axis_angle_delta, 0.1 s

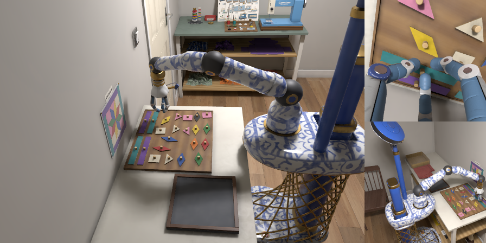R 636 -167 889, -1 0 -100, 14 99 0, 18, tips 0 -17 146, 15 9 147, -15 9 147. Base. Camera 372 1073 1717, 10 -80 -59, -99 -9 -5

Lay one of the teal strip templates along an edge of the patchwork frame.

position: 3.3 0.8 -1.2; rotation: 0.04 -0.67 -0.75 0.7; gripper: 1.9; thumb: 0.0 0.0 0.0; index: 0.1 0.0 0.0; middle: 0.0 0.0 0.0
base: 0.0 0.0 0.0
